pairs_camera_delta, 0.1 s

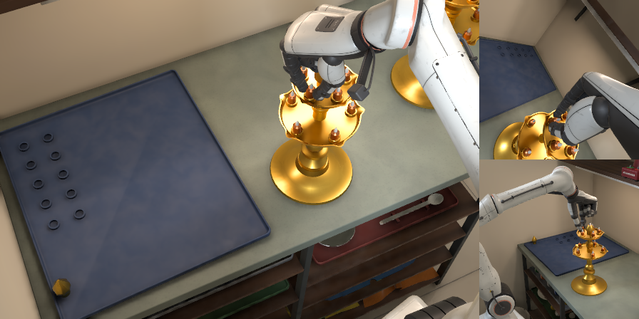R 122 -128 1148, 4 44 90, -83 -48 27, 3, tips 21 47 177, 23 79 179, 9 65 89, -14 60 80, -31 60 72. Base. Camera 1182, -1 -57 -82

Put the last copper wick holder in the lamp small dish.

position x=+1 y=+2 z=+0 grip=-3 thumb thumb_x=+2 thumb_y=+13 thumb_z=-3 index index_x=+2 index_y=-12 index_z=-4 middle middle_x=+0 middle_y=+0 middle_z=+0 ring ring_x=+0 ring_y=+0 ring_z=+0 little little_x=+1 little_y=+0 little_z=+0 | base forward=+0 left=+0 turn_left=+0.0
